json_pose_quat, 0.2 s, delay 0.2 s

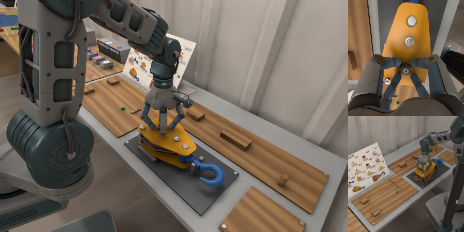R 474 28 93, 0 0 -100, -94 35 0, 42, tips 0 -31 157, 30 0 157, 0 30 157, -31 0 158. Base. Camera 252 -461 540, 38 70 -60, 90 -44 5
{"arm": {"position": [0.474, 0.028, 0.093], "rotation": [0.001, -0.569, 0.823, 0.000], "gripper": 0.042, "thumb": [0.000, -0.031, 0.157], "index": [0.030, 0.000, 0.157], "middle": [0.000, 0.030, 0.157], "ring": [-0.031, 0.000, 0.158]}, "base": [0.000, 0.000, 0.000]}

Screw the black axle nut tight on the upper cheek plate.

{"arm": {"rotation": [0.001, -0.568, 0.823, -0.001], "gripper": 0.031, "thumb": [0.000, -0.026, 0.157], "index": [0.026, 0.000, 0.158], "middle": [0.000, 0.025, 0.157], "ring": [-0.025, 0.000, 0.158]}}
